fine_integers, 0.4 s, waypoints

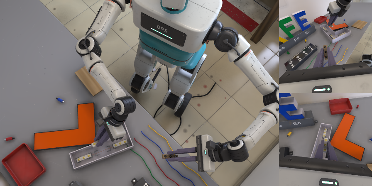R 633 -16 100, 52 -23 -82, -52 -85 -10, 15. L 538 274 138, 41 -71 -58, -87 -50 -1, 15. Base. Camera 737 238 1222, -31 -18 -93, -51 86 0
63254,-1576,9962,28114,-8475,9032,1466,53824,27380,13807,21112,-12293,11017,1467,0,0,0

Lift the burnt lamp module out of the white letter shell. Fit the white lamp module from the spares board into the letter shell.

64938,119,5526,27416,-9991,8850,0,53816,27382,13808,21257,-12200,10998,0,-7,-1,-2
